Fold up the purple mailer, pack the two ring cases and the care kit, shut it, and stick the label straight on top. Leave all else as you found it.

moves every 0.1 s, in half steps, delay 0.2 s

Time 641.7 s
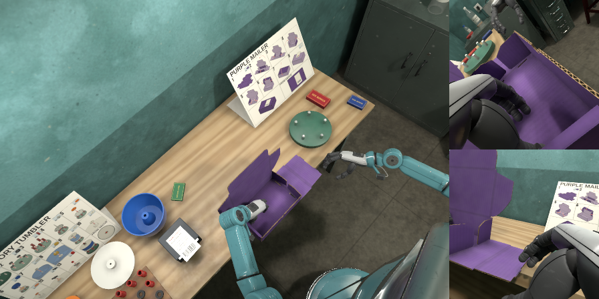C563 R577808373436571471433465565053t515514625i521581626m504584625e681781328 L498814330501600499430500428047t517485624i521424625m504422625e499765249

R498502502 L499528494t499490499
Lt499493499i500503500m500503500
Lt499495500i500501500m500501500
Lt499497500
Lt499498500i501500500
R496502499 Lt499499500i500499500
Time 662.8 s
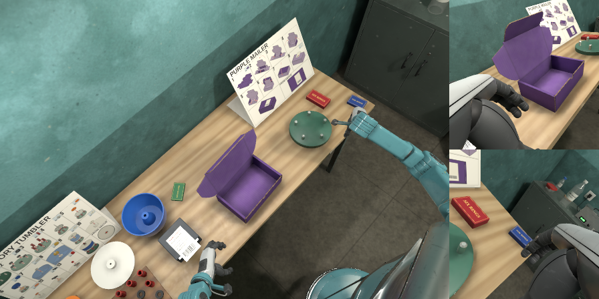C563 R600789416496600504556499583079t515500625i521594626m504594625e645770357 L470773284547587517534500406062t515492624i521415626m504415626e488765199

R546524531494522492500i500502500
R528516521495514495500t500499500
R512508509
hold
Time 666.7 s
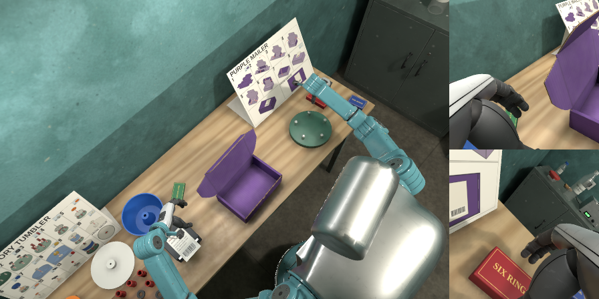C563 R574810467500600499566500575072t515504625i521590626m504591625e606771394 L435773322547587517534500406062t515492624i521415626m504415626e453765237

R502514500t500506500i500496500m500497500
R500506500t500501500i500499500m500499500
Rt500505500i500497500m500498500
Rt500501500m500497500
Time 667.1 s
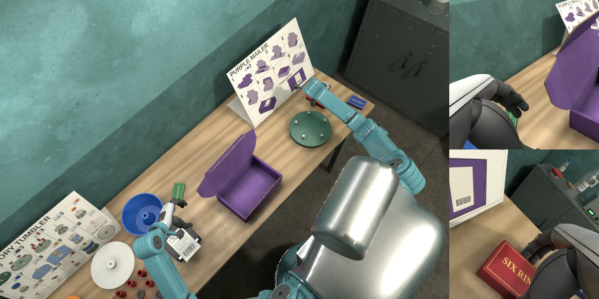C563 R574813467499600500566501575066t515507625i521588625m504589625e607773393 L435773322547587517534500406062t515492624i521415626m504415626e453765237

Rt500507500i500492500m500492500
Rt500511500i500488500m500488500
Ri500488500m500488500
Rt500498500i500499500
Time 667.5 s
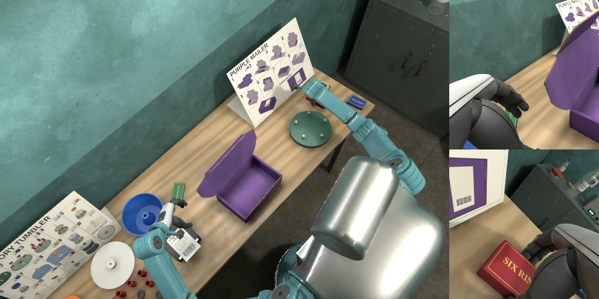C563 R574814467499600500566500575053t515513625i521581626m504582625e606773393 L435773322547587517534500406062t515492624i521415626m504415626e453765237

Rt500503499i500499499m500501499
Rt501510499i500497499m500501499
Rt501514498i500494499
Rm500497500
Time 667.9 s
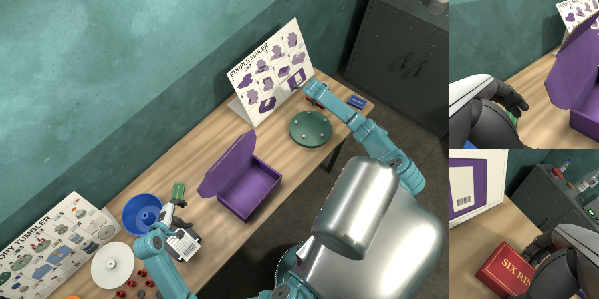C563 R574814467499600500566500575051t515514624i521580625m504580625e606773393 L435773322547587517534500406062t515492624i521415626m504415626e453765237

Rt500512498i500491499m500495499
Rt500511499i500490499m500494499
hold
hold
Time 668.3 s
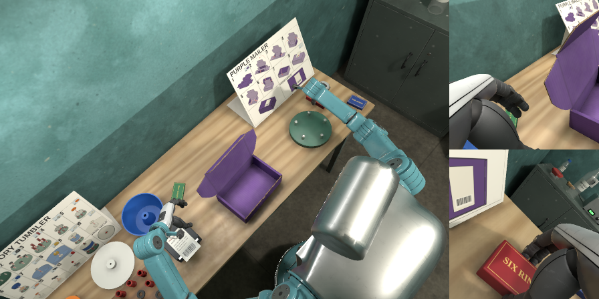C563 R574814467499600500566500575050t515514624i521579625m504580625e606773393 L435773322547587517534500406062t515492624i521415626m504415626e453765237

hold
hold
R502498498
hold
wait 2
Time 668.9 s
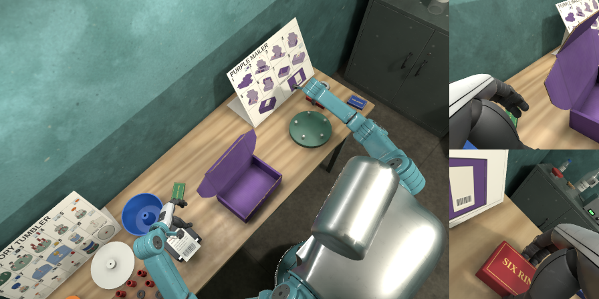C563 R574813467499600500566500575050t515514624i521578625m504579625e607773393 L435773322547587517534500406062t515492624i521415626m504415626e453765237

R500482500
R500460498
R499446494
R497442485
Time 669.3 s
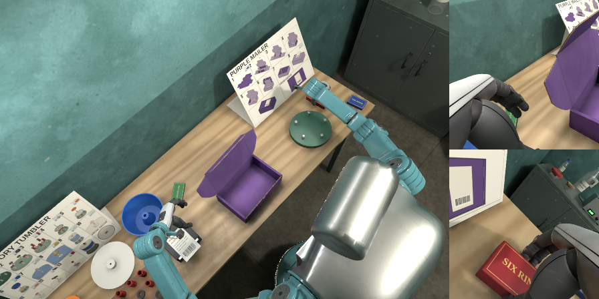C563 R574810466499600500566500575050t515514624i521578625m504579625e607772394 L435773322547587517534500406062t515492624i521415626m504415626e453765237

R493436466
R487434448500498500500e513492505
R470446436500486500500e519492504
R449460427500474500500e535464518
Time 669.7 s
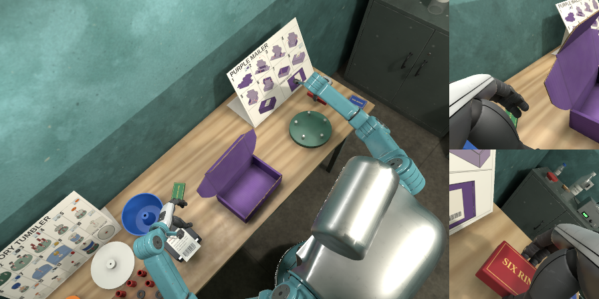C563 R573797460499600500566500575050t515514624i521578625m504579625e610770395 L435773322547587517534500406062t515492624i521415626m504415626e453765237

R434476419498466498500e537446527
R433484417498466500500e522444528
R433490415496466499500e503458521
R433490415496464499500t501513498i499492499m501496499e490468516
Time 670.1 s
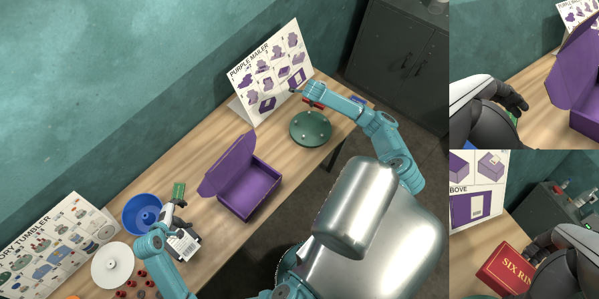C563 R562791446500600502551499586050t515514624i521578625m504579625e616762399 L435773322547587517534500406062t515492624i521415626m504415626e453765237

R432492413498462502500e483478512
R432494411498462502500e475482511
R432496411498462502500e468480513
R432498411498462502500e462472514
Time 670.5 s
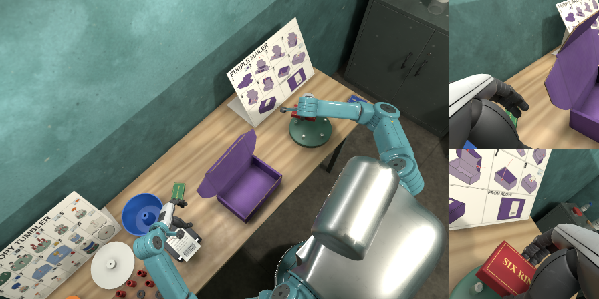C563 R547788426500600501524499597050t515514624i521578625m504579625e612757402 L435773322547587517534500406062t515492624i521415626m504415626e453765237

R434500413498462500500e454468514
R433498415498464500500e446464512
R431500415498466500500e436464510
R429500416498466502500e431460505
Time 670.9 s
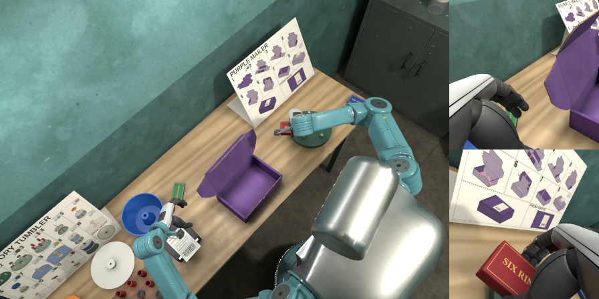C563 R533788408500600500497500600050t515514624i521578625m504579625e602750404 L435773322547587517534500406062t515492624i521415626m504415626e453765237

R429502416500466502500e429468498
R431502416500466500500e427486489
R431502416498466500500e426500483
R428502418498466500500e427504477
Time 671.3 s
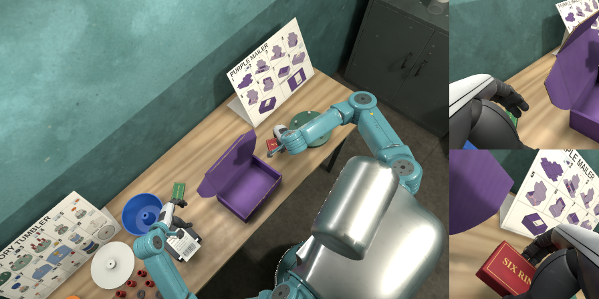C563 R518789390500600501472499596050t515514624i521578625m504579625e587744404 L435773322547587517534500406062t515492624i521415626m504415626e453765237

R428500418500466502500e428504473
R429500416500466502500e429502469
R431502416500466500500e432502466
R430502418500466500500t502512499m500496499e435500462
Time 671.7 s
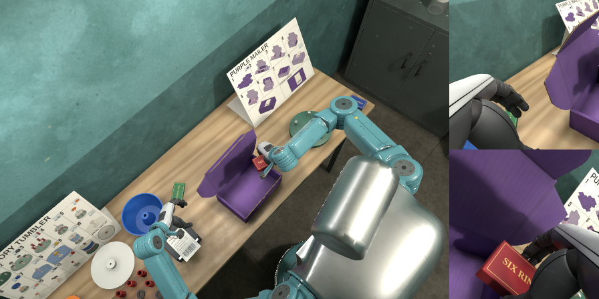C563 R505789375500600500452500588050t515514624i521578625m504579625e571745399 L435773322547587517534500406062t515492624i521415626m504415626e453765237

R434500421500468502500e440498459
R437500426500470502500e445498461
R450500441500476502500e458498468
R463502457498482500500
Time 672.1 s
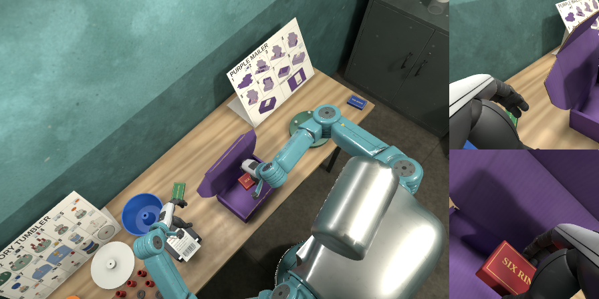C563 R489789356500600501431500572050t516514624i521578625m504579625e558745390 L435773322547587517534500406062t515492624i521415626m504415626e453765237

R481500477498490502500
R494500492500496502500
hold
hold
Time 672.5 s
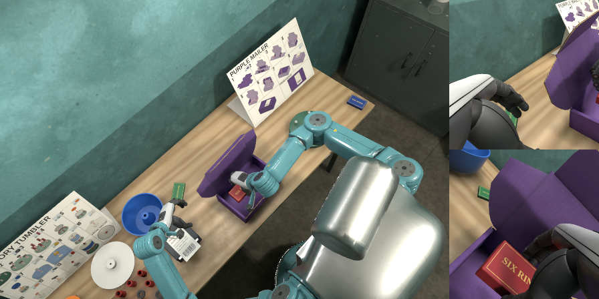C563 R484789350500600500425500566050t516514624i521578625m504579625e554745387 L435773322547587517534500406062t515492624i521415626m504415626e453765237

hold
R500518500
R502540500t500513499
R502562500
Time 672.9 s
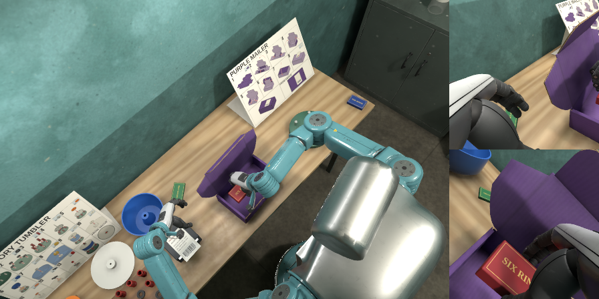C563 R484792350500600500425500566050t516514624i521578625m504579625e554745387 L435773322547587517534500406062t515492624i521415626m504415626e453765237

R502572500
R500568500e506530493
R500558500e506522493
R500546500
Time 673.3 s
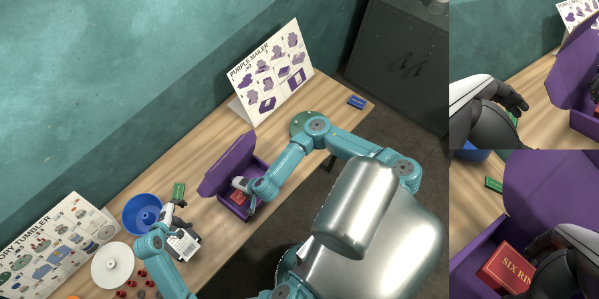C563 R484804350500600500425500566050t516514624i521578625m504579625e555752385 L435773322547587517534500406062t515492624i521415626m504415626e453765237

R500536498t500510499i500494500m500497500
R500520498t500503500i500498500m500499500
R500506500t500499500i500501500m500501500
Rt500499500
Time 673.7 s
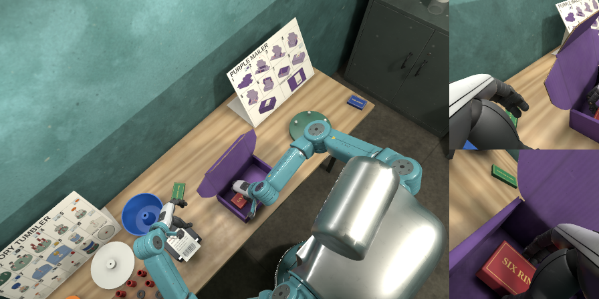C563 R484812350500600500425500566051t516513624i521579625m504579625e556756384 L435773322547587517534500406062t515492624i521415626m504415626e453765237

Rt500498500i500502500m500502500
Rt500498500i500502500m500502500
Rt500495500i500506500m500506500
hold
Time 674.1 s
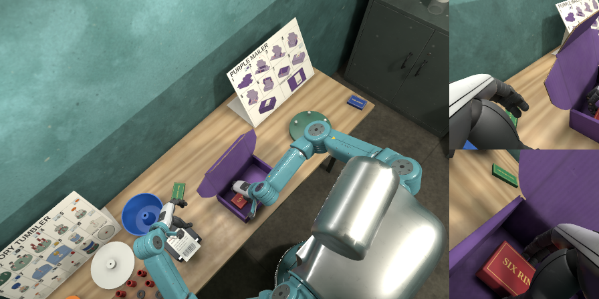C563 R484812350500600500425500566055t516511625i521581625m504581625e556756384 L435773322547587517534500406062t515492624i521415626m504415626e453765237

hold
hold
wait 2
R500482500t500501500
R500460500
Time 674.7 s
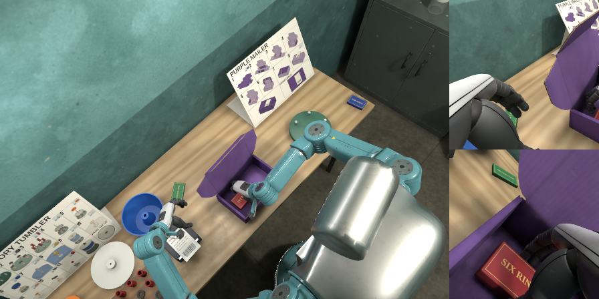C563 R484812350500600500425500566065t516507625i521586625m504586625e556756384 L435773322547587517534500406062t515492624i521415626m504415626e453765237

R500438500
R500426502e491460512
R503422503e494456515
R512426509e502460517
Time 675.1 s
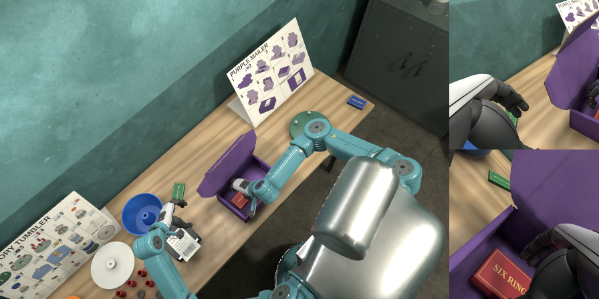C563 R484803350499600500425500566064t515508625i521586625m504586625e555751386 L435773322547587517534500406062t515492624i521415626m504415626e453765237

R536446529e529472533
R561468549e558484550
R574484562500498498500e579490557
R579490565e590492555
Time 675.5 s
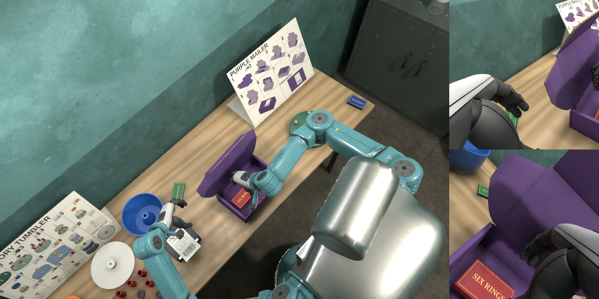C563 R489790354499600500425499566064t515508625i521586625m504586625e561744393 L435773322547587517534500406062t515492624i521415626m504415626e453765237

R581494566e599490551
R583494566e605488544
R583492566e609488535
R582492564498498500500e617486527
